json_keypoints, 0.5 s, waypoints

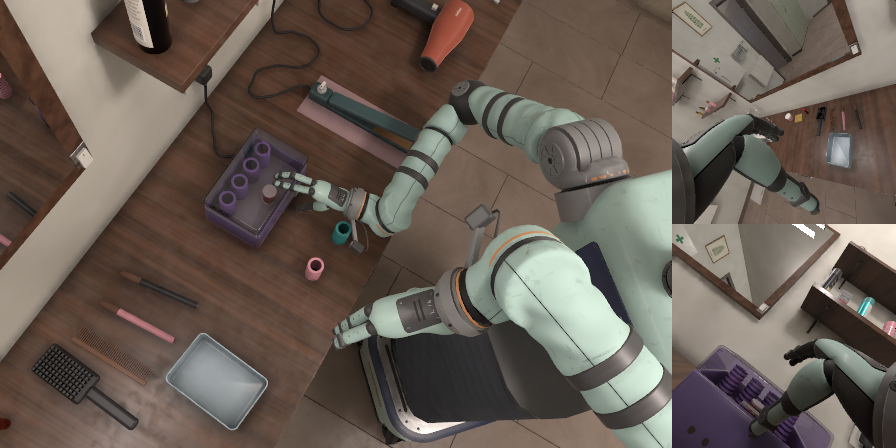R 457 -383 930, 74 -38 -56, 44 -36 82, 81, tips 13 -10 103, 18 89 104, 3 90 105. L 465 -47 1351, 0 0 -100, -100 0 0, 81, tips 13 10 103, 18 -89 104, 3 -89 105. Camera 636 22 1985, -22 -29 -93, -95 27 15
{"right": {"points": [368.5, -337.3, 996.9, 435.0, -364.7, 888.5, 479.3, -400.6, 971.4], "thumb": [12.6, -10.4, 103.3], "index": [17.8, 89.1, 104.2], "middle": [3.4, 89.7, 105.3]}, "left": {"points": [465.9, -46.3, 1471.1, 415.1, -46.7, 1351.3, 515.7, -46.6, 1350.9], "thumb": [12.7, 10.3, 103.3], "index": [17.8, -89.0, 104.3], "middle": [3.4, -89.5, 105.3]}}

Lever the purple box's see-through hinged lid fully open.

{"right": {"points": [388.3, -355.8, 989.9, 454.1, -384.0, 881.3, 497.9, -420.9, 964.0], "thumb": [12.6, -10.3, 103.3], "index": [17.8, 89.0, 104.3], "middle": [3.4, 89.6, 105.3]}, "left": {"points": [466.2, -46.5, 1471.0, 415.5, -46.9, 1351.2, 516.1, -46.8, 1350.8]}}
